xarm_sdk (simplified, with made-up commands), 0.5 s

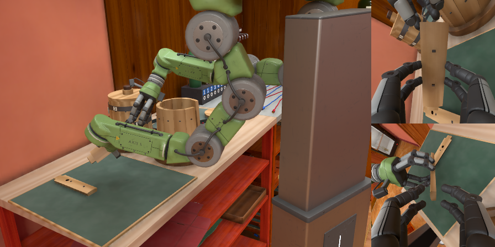R 521 209 216, -12 64 -76, 75 -45 -49, 31, tips 18 -23 147, 18 23 146, -18 23 146, -18 -23 146. L 527 297 159, 74 -45 -50, -63 -24 -74, 39, tips 19 28 146, 18 -27 146, -18 -27 146, -18 29 146. Base. Camera -606 755 643, 78 -53 -34, -57 -82 -5
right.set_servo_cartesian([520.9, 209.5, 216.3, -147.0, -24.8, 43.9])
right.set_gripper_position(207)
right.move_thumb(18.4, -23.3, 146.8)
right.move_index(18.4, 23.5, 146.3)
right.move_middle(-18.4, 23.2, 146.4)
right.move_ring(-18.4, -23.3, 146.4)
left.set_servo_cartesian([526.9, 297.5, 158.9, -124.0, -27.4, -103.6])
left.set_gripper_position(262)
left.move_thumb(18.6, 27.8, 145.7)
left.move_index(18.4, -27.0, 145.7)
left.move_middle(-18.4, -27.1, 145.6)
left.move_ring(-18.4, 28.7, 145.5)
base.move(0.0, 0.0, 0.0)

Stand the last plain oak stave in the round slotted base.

right.set_servo_cartesian([521.1, 209.6, 216.4, -147.1, -24.9, 43.9])
right.move_index(18.4, 24.0, 146.2)
right.move_middle(-18.4, 23.8, 146.4)
right.move_ring(-18.4, -23.7, 146.3)
left.set_servo_cartesian([524.9, 298.0, 157.8, -124.1, -27.3, -103.7])
left.set_gripper_position(163)
left.move_thumb(18.5, 3.5, 136.8)
left.move_index(18.4, 9.0, 129.5)
left.move_middle(-18.4, 8.8, 130.6)
left.move_ring(-18.4, -7.1, 130.5)
base.move(0.1, 0.0, 0.0)
